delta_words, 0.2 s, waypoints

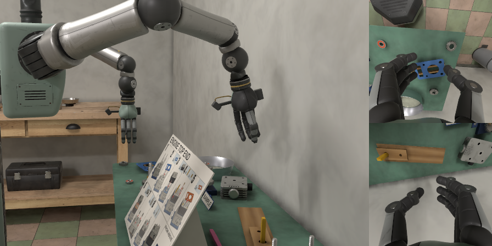R 206 245 1228, 26 96 7, -11 -4 99, 25, tips 0 -23 145, 23 21 147, 0 20 147, -23 21 147. L -238 367 1758, 1 100 0, -18 1 98, 54, tips 0 37 145, 23 -36 146, 0 -35 147, -23 -35 147. Base. Camera 512, 0 17 99, 100 -1 0

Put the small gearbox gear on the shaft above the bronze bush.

R right 0 close 1t500500500i500500500m500500500r500499500 L left 15 down 41 away 39 tipaway 0 open 1t500500500i500500500m500500500r500500500 B500500500
